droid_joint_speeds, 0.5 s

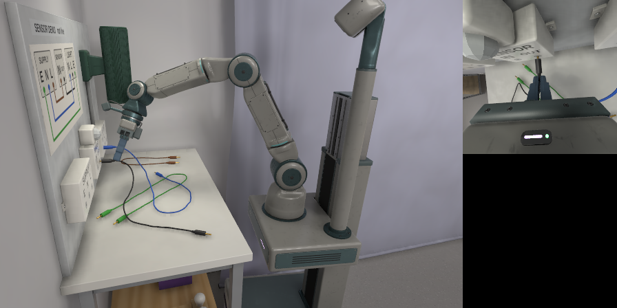R joints 6 21 -7 90 34 57 -33, 638 -21 149, 35 37 -86, 14 -93 -34, 3. Torso joints 360. Base. Camera 411 929 507, -15 -93 -35, -99 14 3

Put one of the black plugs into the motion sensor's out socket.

[-0.02, 0.06, 0.00, -0.08, -0.01, 0.02, 0.05, 1.00, 0.000, 0.000, 0.000, -0.002]
